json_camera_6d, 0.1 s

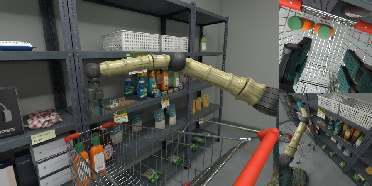R -235 114 855, 1 97 25, 74 -18 65, 57. Base. Camera 709, -4 -98 -21
{"arm": {"position": [-0.235, 0.114, 0.855], "rotation": [-0.671, -0.178, 0.720, 0.741, -0.176, 0.648], "gripper": 0.057}, "base": [0.000, 0.000, 0.000]}

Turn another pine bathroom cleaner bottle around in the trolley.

{"arm": {"position": [-0.250, 0.164, 0.879], "rotation": [-0.664, -0.136, 0.735, 0.747, -0.167, 0.644], "gripper": 0.057}, "base": [0.000, 0.000, 0.001]}
